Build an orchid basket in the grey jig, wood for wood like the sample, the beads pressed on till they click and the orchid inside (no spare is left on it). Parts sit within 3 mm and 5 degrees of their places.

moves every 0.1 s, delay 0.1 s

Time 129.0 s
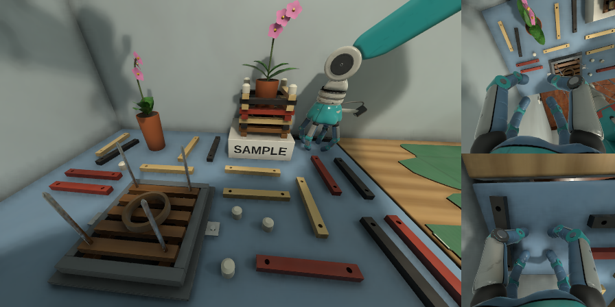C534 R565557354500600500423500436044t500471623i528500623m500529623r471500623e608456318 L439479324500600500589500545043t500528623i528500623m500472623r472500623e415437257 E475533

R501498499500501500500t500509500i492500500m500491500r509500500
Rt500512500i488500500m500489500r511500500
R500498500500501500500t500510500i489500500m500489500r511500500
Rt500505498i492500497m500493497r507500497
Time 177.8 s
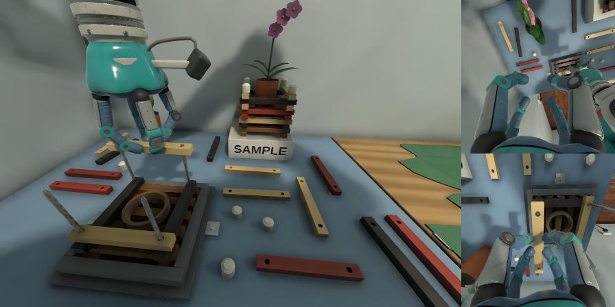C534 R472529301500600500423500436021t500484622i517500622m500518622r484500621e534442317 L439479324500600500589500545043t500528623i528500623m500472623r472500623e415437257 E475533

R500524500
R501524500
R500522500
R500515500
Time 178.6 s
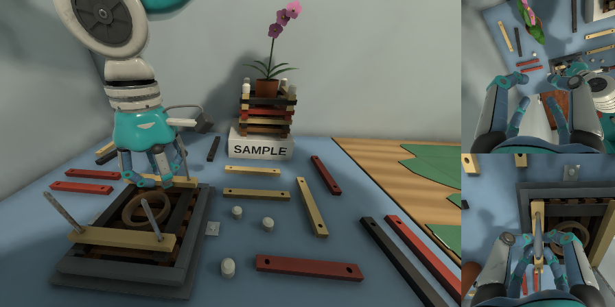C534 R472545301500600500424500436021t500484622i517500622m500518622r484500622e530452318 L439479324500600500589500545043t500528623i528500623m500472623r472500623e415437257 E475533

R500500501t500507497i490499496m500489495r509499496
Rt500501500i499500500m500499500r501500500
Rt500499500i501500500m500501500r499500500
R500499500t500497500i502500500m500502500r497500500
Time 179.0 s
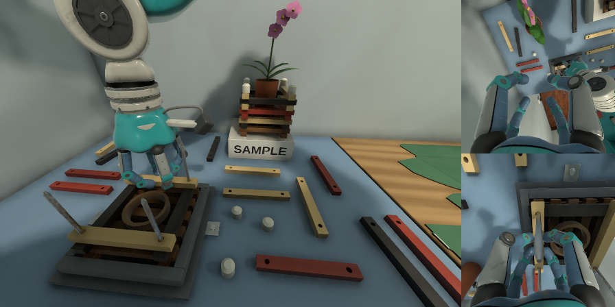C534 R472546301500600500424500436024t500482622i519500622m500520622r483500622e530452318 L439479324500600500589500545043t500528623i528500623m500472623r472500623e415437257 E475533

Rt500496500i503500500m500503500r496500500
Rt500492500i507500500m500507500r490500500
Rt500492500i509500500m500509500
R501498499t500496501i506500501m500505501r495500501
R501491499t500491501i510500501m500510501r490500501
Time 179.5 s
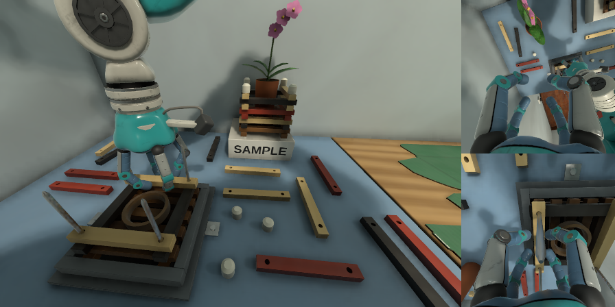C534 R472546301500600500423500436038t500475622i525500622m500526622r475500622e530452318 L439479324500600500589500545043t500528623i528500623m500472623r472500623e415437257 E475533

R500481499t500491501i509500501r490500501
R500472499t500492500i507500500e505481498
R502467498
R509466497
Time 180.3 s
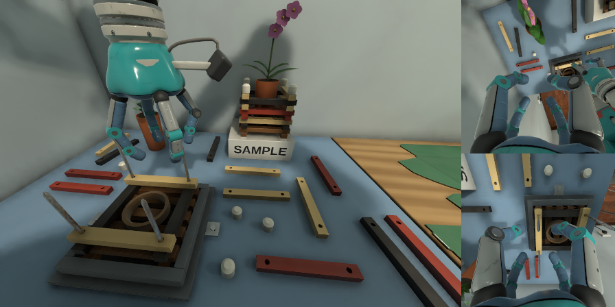C534 R480528300500600500423500436058t500464623i536500623m500536623r464500623e541439319 L439479324500600500589500545043t500528623i528500623m500472623r472500623e415437257 E475533

R551509501500502500500
R551510504500511500500
R551509506500521500500
R549509507500528500500e540498501
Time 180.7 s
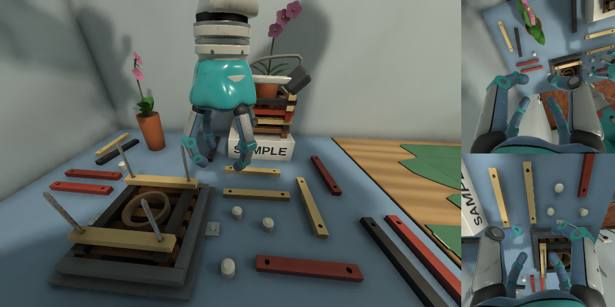C534 R503532301499600500419500442058t500464623i536500623m500536623r464500623e558436323 L439479324500600500589500545043t500528623i528500623m500472623r472500623e415437257 E475533

R548509509500533500500e540500499
R545508510500534500500e542503498
R543508511499535500500e543506496
R543508512499535500500e543507493
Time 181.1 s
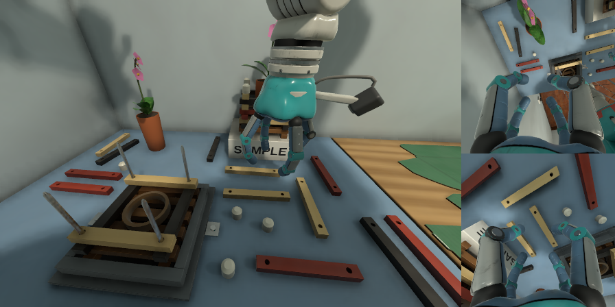C534 R523536306499600501401499485058t500464623i536500623m500536623r464500623e577436323 L439479324500600500589500545043t500528623i528500623m500472623r472500623e415437257 E475533

R542507514500534500500
R542508516500535500500e547513487
R542509518500534500500e549517483
R541510520500531500500
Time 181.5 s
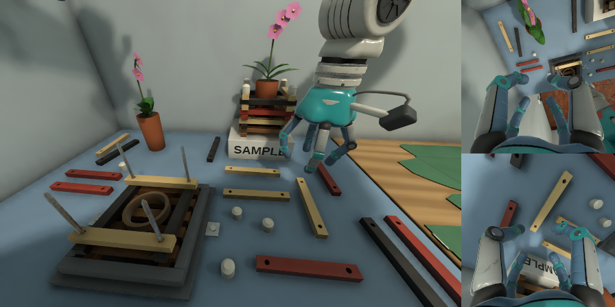C534 R542541312499600500408499538058t500464623i536500623m500536623r464500623e598440319 L439479324500600500589500545043t500528623i528500623m500472623r472500623e415437257 E475533

R537512520500527500500e535515483
R526512515500519499500e520514491
R515512509500512499500
R506507504
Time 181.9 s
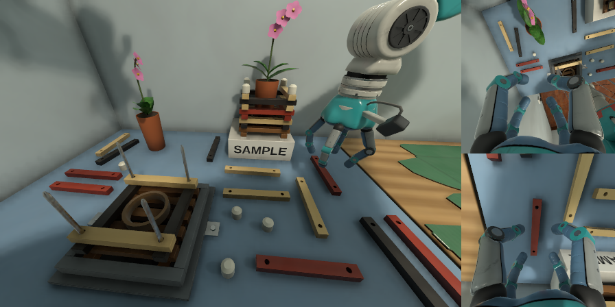C534 R557546321500600500430500572058t500464623i536500623m500536623r464500623e613447313 L439479324500600500589500545043t500528623i528500623m500472623r472500623e415437257 E475533

hold
R500499499500500500500
hold
hold
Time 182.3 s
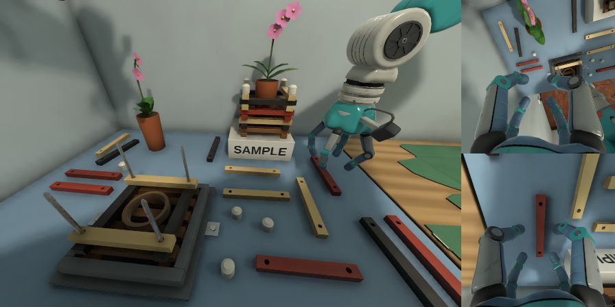C534 R559548322500600500434500575058t500464623i536500623m500536623r464500623e613448313 L439479324500600500589500545043t500528623i528500623m500472623r472500623e415437257 E475533

R499501496
R497504493500501500500
R498507494
R499510498
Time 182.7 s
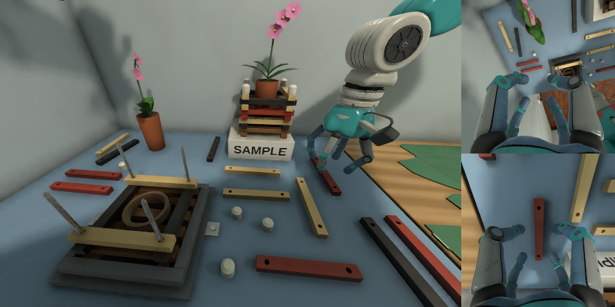C534 R558550320500600500434500575058t500464623i536500623m500536623r464500623e612448314 L439479324500600500589500545043t500528623i528500623m500472623r472500623e415437257 E475533

R500511500
R500510499
R500507499
R501504500
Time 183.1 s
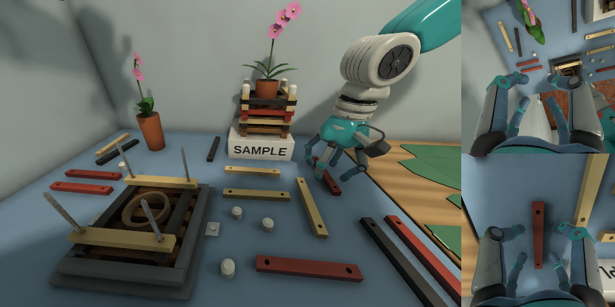C534 R558555320500600500434500575058t500464623i536500623m500536623r464500623e610451316 L439479324500600500589500545043t500528623i528500623m500472623r472500623e415437257 E475533

R501501500
hold
hold
R500500499t500507500i492500500m500492500r508500500
Rt500512500i488500500m500487500r512500500
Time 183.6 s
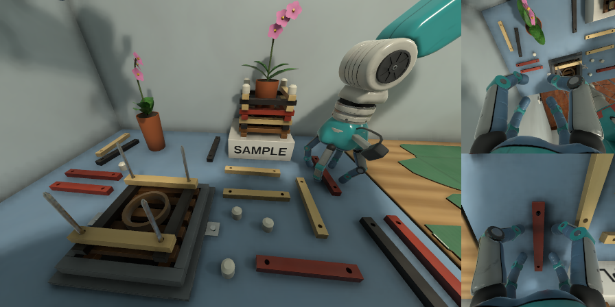C534 R558556320500600500434500576058t500464623i536500623m500536623r464500623e610452316 L439479324500600500589500545043t500528623i528500623m500472623r472500623e415437257 E475533

Rt500512500i488500500m500487500r513500500
Rt500512500i488500500m500487500r513500500
Rt500505500i495500499m500497499r505500499
Rt500505498i491500497m500491496r509500496
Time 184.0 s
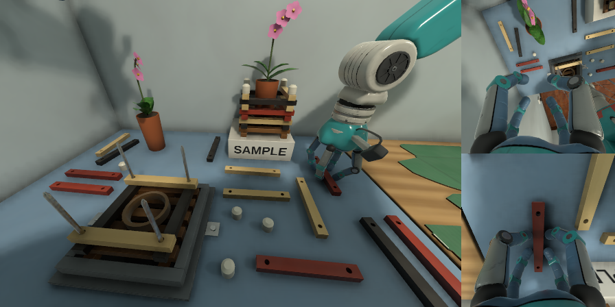C534 R558556320500600500434500575028t500479623i522500623m500521624r479500624e610452316 L439479324500600500589500545043t500528623i528500623m500472623r472500623e415437257 E475533

Rt500503500i497500500m500495500r504500500
Ri499500501m500501501r499500501
Rt500505498i494500497m500494497r507500497
Rt500510494i485500492m500484491r516500491
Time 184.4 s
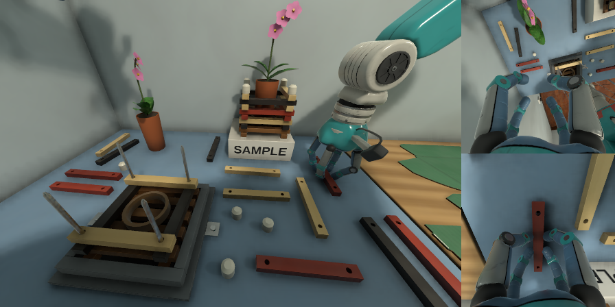C534 R558556320500600500434500575025t500481623i520500623m500520624r481500623e610452316 L439479324500600500589500545043t500528623i528500623m500472623r472500623e415437257 E475533

Rt500514492i479500488m500478487r521500487
Ri481500490m500480489r519500489
Rt500512494i483500491m500481490
R500495499
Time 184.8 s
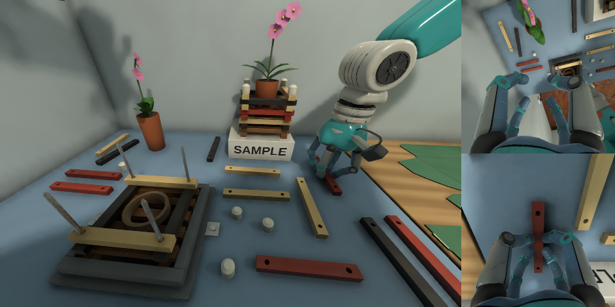C534 R558556320500600500434500575020t500483622i517500621m500517622r483500621e610452316 L439479324500600500589500545043t500528623i528500623m500472623r472500623e415437257 E475533

R499488498
R491479495
R481473491
R469473486e480488509
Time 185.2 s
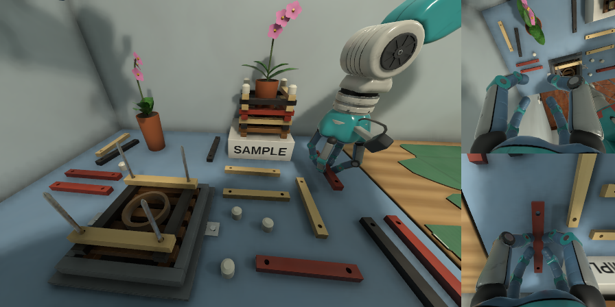C534 R555550319500600500434500575020t500483622i517500621m500517622r483500621e610450315 L439479324500600500589500545043t500528623i528500623m500472623r472500623e415437257 E475533

R461477482e470489515
R457479481e463491517
R457480481500500501500e461492515
R457481480e458491513
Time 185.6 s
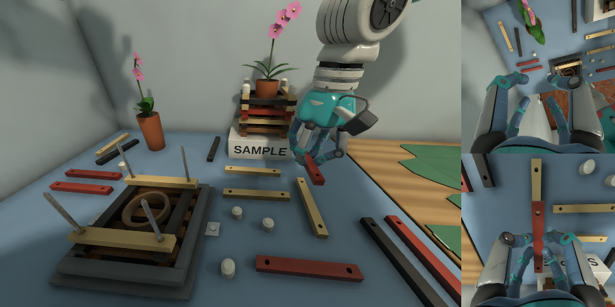C534 R538540311500600500434500575020t500483622i517500621m500517622r483500621e599445320 L439479324500600500589500545043t500528623i528500623m500472623r472500623e415437257 E475533

R456481480
R456481480
R457481480
R458481481
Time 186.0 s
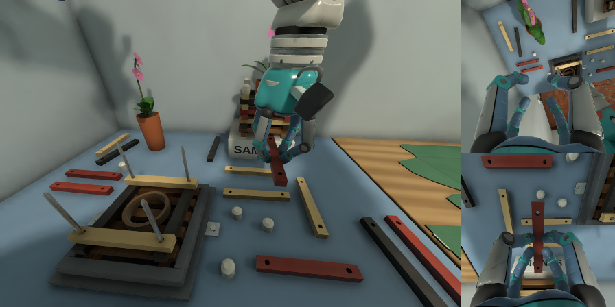C534 R519532302500600500434500575020t500483622i517500621m500517622r483500621e579441325 L439479324500600500589500545043t500528623i528500623m500472623r472500623e415437257 E475533

R457481480e455490497
R457481480e455490494
R457482481e459492493
R459483481e461494491
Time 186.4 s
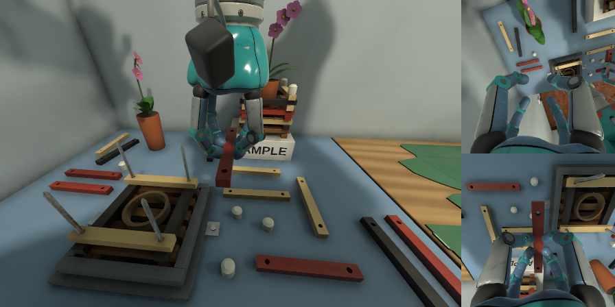C534 R500525294500600501434500575020t500483622i517500621m500517622r483500621e559437323 L439479324500600500589500545043t500528623i528500623m500472623r472500623e415437257 E475533

R463486483e465496490
R473491487
R483496491
R492499496
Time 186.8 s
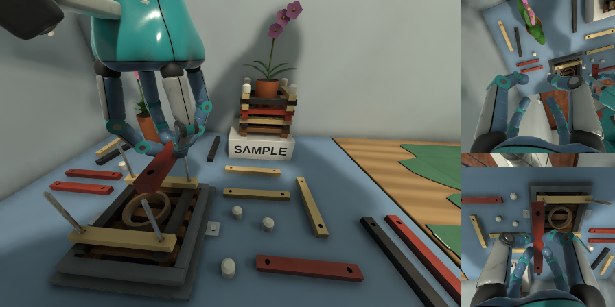C534 R486520288500600501434500575020t500483622i517500621m500517622r483500621e544435319 L439479324500600500589500545043t500528623i528500623m500472623r472500623e415437257 E475533

hold
hold
hold
R500500499
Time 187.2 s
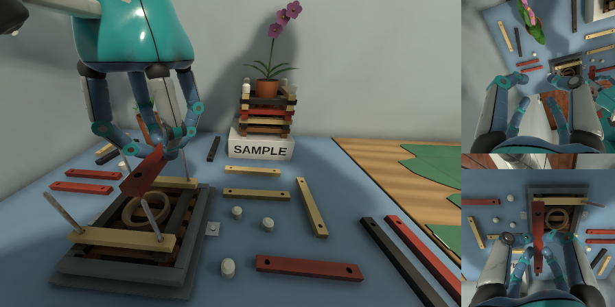C534 R484520287500600501434499575020t500483622i517500621m500517622r483500621e542436318 L439479324500600500589500545043t500528623i528500623m500472623r472500623e415437257 E475533

R499502498
R499503498
R499504498
R499504498
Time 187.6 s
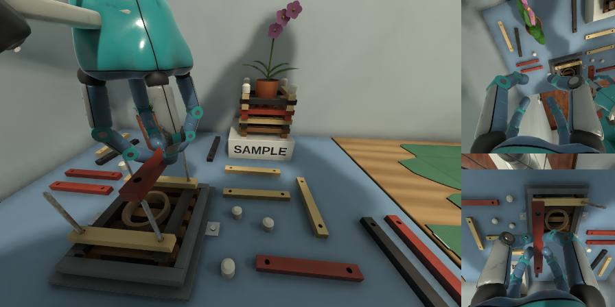C534 R484522287500600501434499575020t500483622i517500621m500517622r483500621e541436318 L439479324500600500589500545043t500528623i528500623m500472623r472500623e415437257 E475533

R499504498
R499504499m499481489
R500504500
R501504500
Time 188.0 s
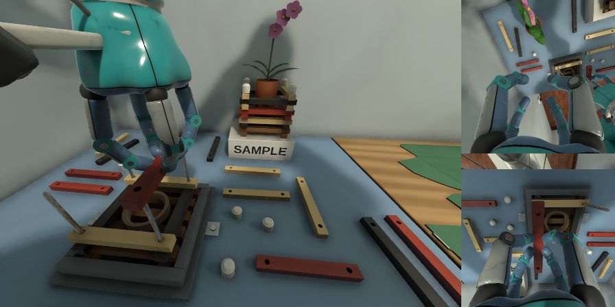C534 R483524286500600501434499575020t500483622i517500621m500517622r483500621e540438319 L439479324500600500589500545043t500528623i528500623m500472623r472500623e415437257 E475533

R501504499
R501504499
hold
R500500499
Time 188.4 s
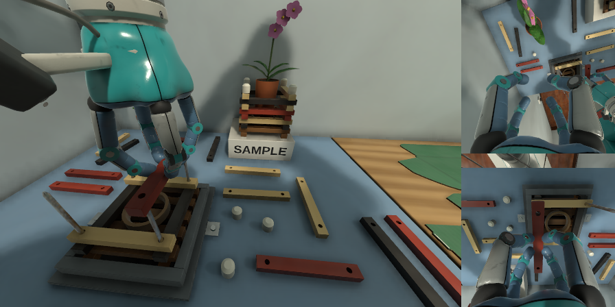C534 R483526287500600501434499575020t500483622i517500621m500517622r483500621e539439319 L439479324500600500589500545043t500528623i528500623m500472623r472500623e415437257 E475533

hold
Ri483501491m499481489
Ri483501491m499481489r519501490
R501499499499500500500i483501491m499481489r519501490
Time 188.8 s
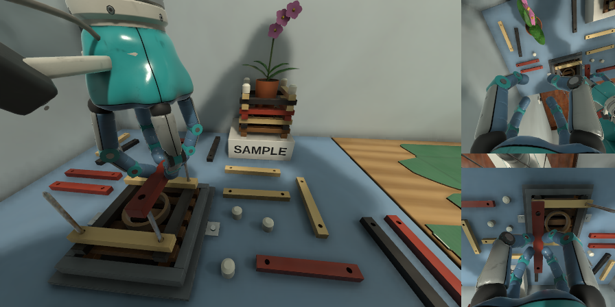C534 R483527286500600501434499575020t500483622i517500621m500517622r483500621e539440319 L439479324500600500589500545043t500528623i528500623m500472623r472500623e415437257 E475533

R501502499i483501491m499481489r519501490
R500513499i483501491m499481489r519501490
R500524499i483501491m499481489r519501490
R500529500i483501491m499481489r519501490
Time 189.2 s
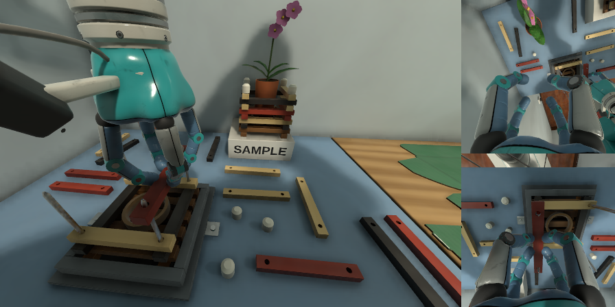C534 R483531286500600500434500575020t500483622i517500621m500517622r483500622e538442319 L439479324500600500589500545043t500528623i528500623m500472623r472500623e415437257 E475533

R500528500i483501491m499481489r519501490e490516500
R500519499i483501491m499481489r519501490
R500509499i483501491m498481489r519501490
Ri483501491m498481489r519501490
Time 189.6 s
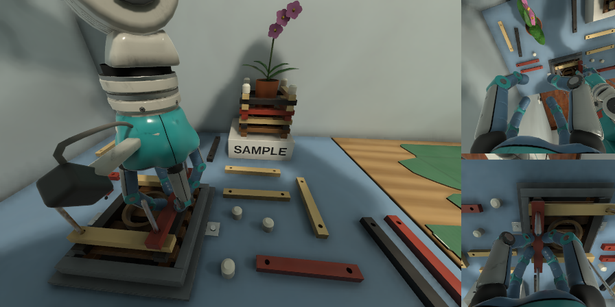C534 R483541286500600500434500575020t500483622i517500621m500517622r483500622e535448320 L439479324500600500589500545043t500528623i528500623m500472623r472500623e415437257 E475533

Ri483501491m498481489r519501490
Ri483501491m498481489r519501490
Ri483501491m498481489r519501490
Rt500510495i486501493m499484491r515501492
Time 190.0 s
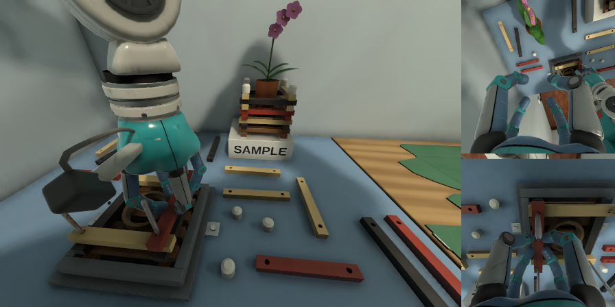C534 R483542286500600499434500575020t500483622i517500621m500517622r483500622e535449320 L439479324500600500589500545043t500528623i528500623m500472623r472500623e415437257 E475533

R500500500t500504499i495500498m499494498r506500498
Rt500499500i501500500m500501500r499500500
R501500499t500498500i502500500m500502500r498500500
Rt500497500i503500500m500503500r497500500
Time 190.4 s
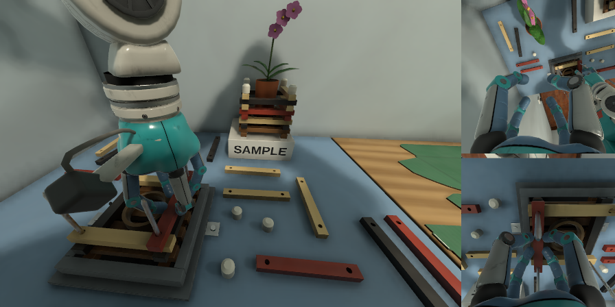C534 R483542286500600500434500575023t500482622i519500622m500519622r482500622e534450320 L439479324500600500589500545043t500528623i528500623m500472623r472500623e415437257 E475533

Rt500496500i503500500m500504500r496500500
Rt500492500i508500500m500508500r492500500
Ri508500501m500508501r492500501
Rt500495501i506500501
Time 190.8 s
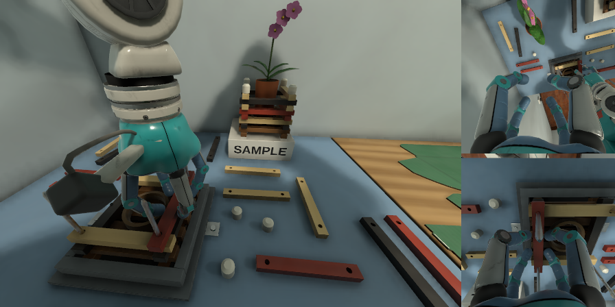C534 R483543286500600500434500575033t500477622i522500622m500523622r477500622e534450320 L439479324500600500589500545043t500528623i528500623m500472623r472500623e415437257 E475533

Le502495499
Le503490497
Le504488496
Le505488496
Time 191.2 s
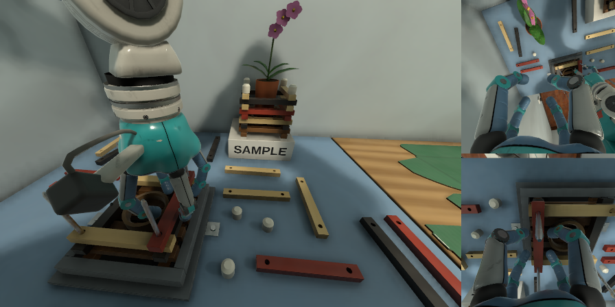C534 R483543286500600500434500575043t500472623i528500623m500528623r472500623e535450320 L439479324500600500589500545043t500528623i528500623m500472623r472500623e416435256 E475533

R500499499 Le505490497
hold
hold
hold
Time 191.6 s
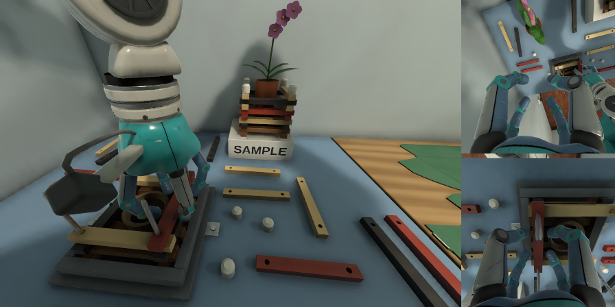C534 R483543286500600500434500575043t500472623i528500623m500529623r472500623e534450320 L439479324500600500589500545043t500528623i528500623m500472623r472500623e417430255 E475533

R500492499
R501483499
R501474499
R501468498500498500500
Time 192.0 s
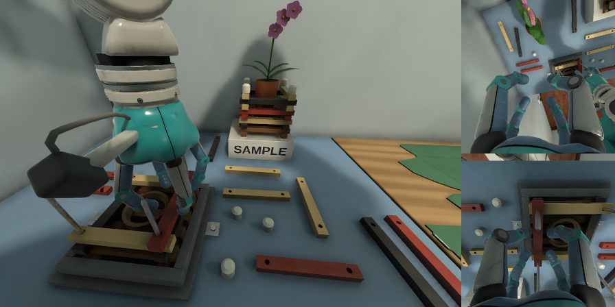C534 R483538286500600500434500576043t500472623i528500623m500529623r472500623e535448320 L439479324500600500589500545043t500528623i528500623m500472623r472500623e417430255 E475533

R504468498501489500500
R507473497501478500500
R510479497500470499500
R513484496500468499500e512492501
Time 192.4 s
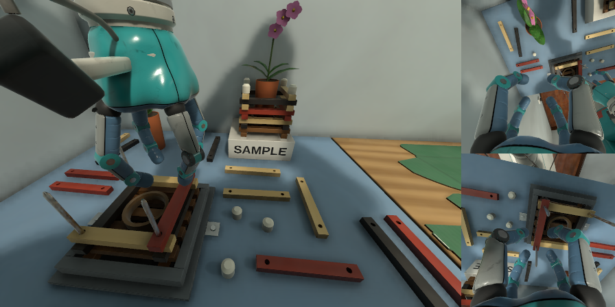C534 R485527286499600500422499563043t500472623i528500623m500529623r472500623e540440320 L439479324500600500589500545043t500528623i528500623m500472623r472500623e417430255 E475533

R513487495500468500500e512492501
R513488495501471500500
R511491497501478499500
R508493497500486499500
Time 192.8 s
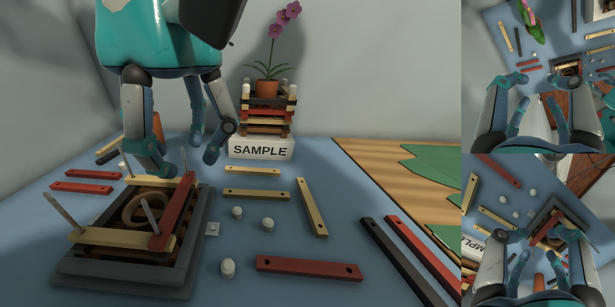C534 R490521285499600500402499520043t500472623i528500623m500529623r472500623e546437320 L439479324500600500589500545043t500528623i528500623m500472623r472500623e417430255 E475533

R505496498500493500500
R502498499500498500500
hold
hold
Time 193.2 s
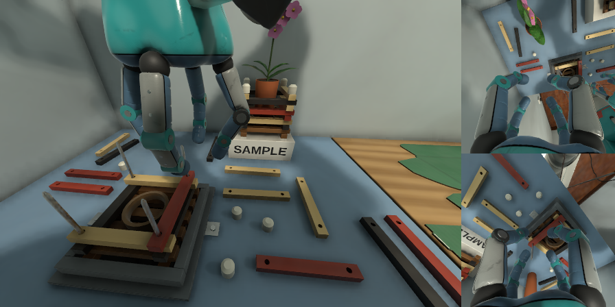C534 R492519284500600500400500507043t500472623i528500623m500529623r472500623e548436321 L439479324500600500589500545043t500528623i528500623m500472623r472500623e417430255 E475533

B498500497
B492500487
B484500472
R503498497 L503496497 B476500458
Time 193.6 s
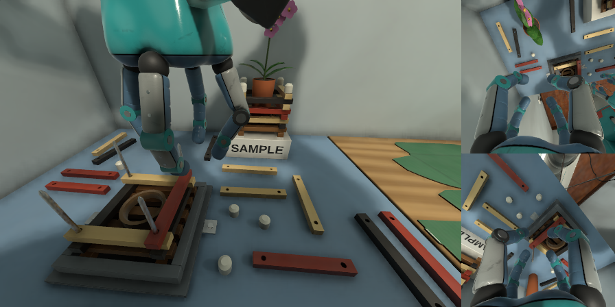C534 R492519284500600500400500507043t500472623i528500623m500529623r472500623e547436321 L439479324500600500589500545043t500528623i528500623m500472623r472500623e417430254 E475533

B470499447
L501499499 B465499434
L501500500 B461498422
B458497413
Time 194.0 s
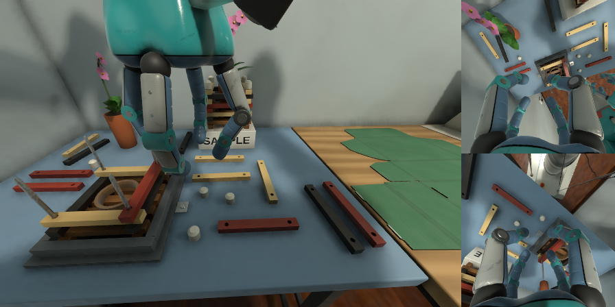C534 R493519284500600500400500507043t500472623i528500623m500529623r472500623e548437321 L439479325500600500589500545043t500528623i528500623m500472623r472500623e418430255 E475533

B458496407
R501499500 L501499500 B458495405
B461493408
B466491416
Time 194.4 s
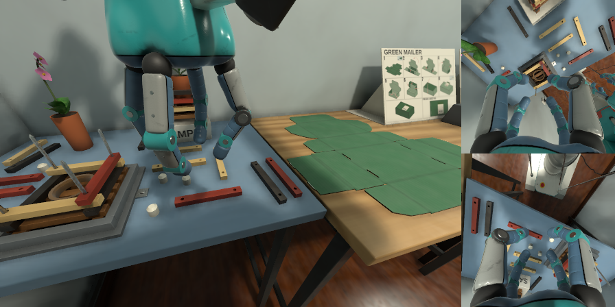C534 R493519284500600500400500507043t500472623i528500623m500529623r472500623e544437324 L439479325500600500589500545043t500528623i528500623m500472623r472500623e416431255 E475533

R499499500 B472489427
B478488438
L499499500 B486486451
L499499500
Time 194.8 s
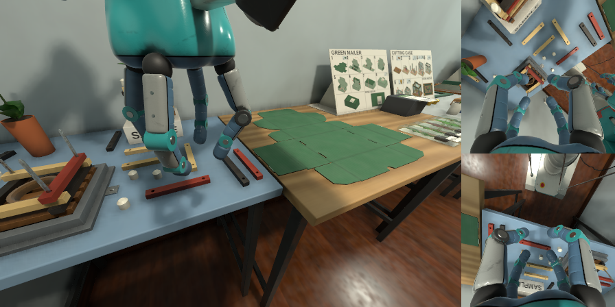C534 R493519284500600500400500507043t500472623i528500623m500529623r472500623e546437322 L439479325500600500589500545043t500528623i528500623m500472623r472500623e417431255 E475533

R499499501
L498500500
hold
L501497496
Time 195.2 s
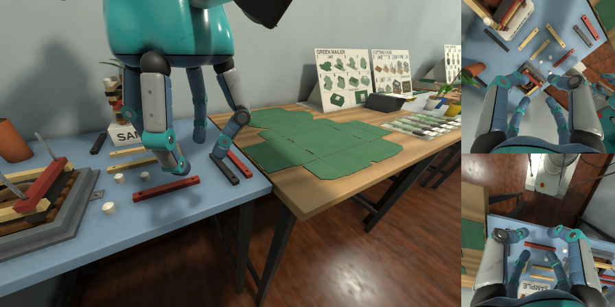C534 R493519284500600500400500507043t500472623i528500623m500529623r472500623e548437321 L439479325500600500589500545043t500528623i528500623m500472623r472500623e418431255 E475533

hold
L499499501
hold
hold
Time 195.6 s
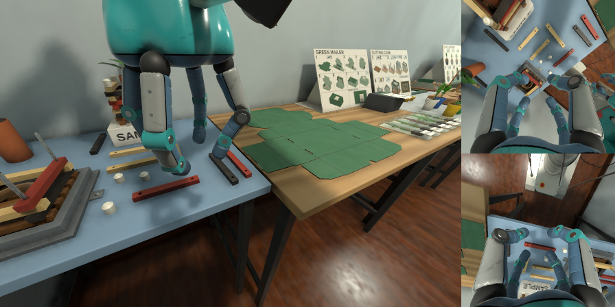C534 R493519284500600500400500507043t500472623i528500623m500529623r472500623e548436321 L439479325500600500589500545043t500528623i528500623m500472623r472500623e418430255 E475533

hold
B500500500 E507500
E530500
E562500
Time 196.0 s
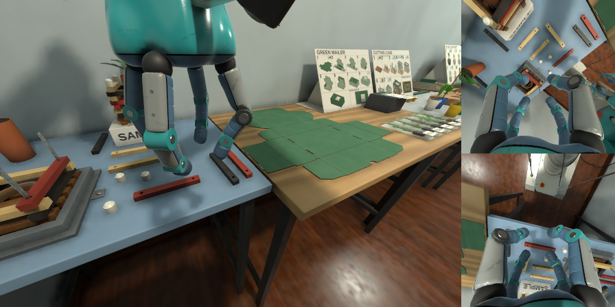C534 R494519284500600500400500509043t500472623i528500623m500529623r472500623e549436320 L441479326500600500590500543043t500528623i528500623m500472623r472500623e418430256 E476533

E593500
E610500
E608500
E587500
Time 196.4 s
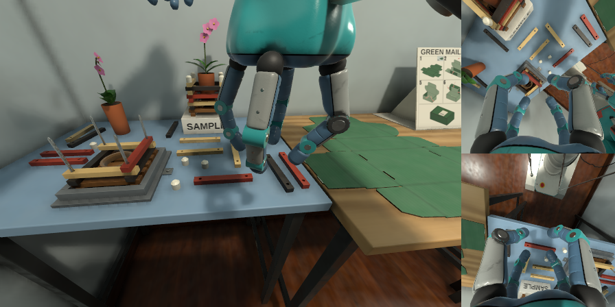C534 R516519284500600500411500546043t500472623i528500623m500529623r472500623e581437295 L483479342500600500600500505043t500528623i528500623m500472623r472500623e436431287 E498533

E553500
hold
hold
hold
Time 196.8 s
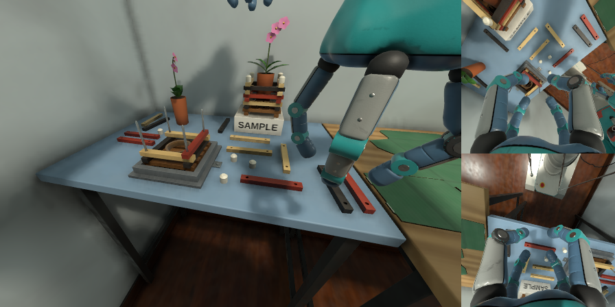C534 R529519279500600500425500566043t500472623i528500623m500529623r472500623e595437275 L510479344500600500598500482043t500528623i528500623m500472623r472500623e452431301 E512533

hold
hold
hold
L502503494500502500500
L504509489500504500500
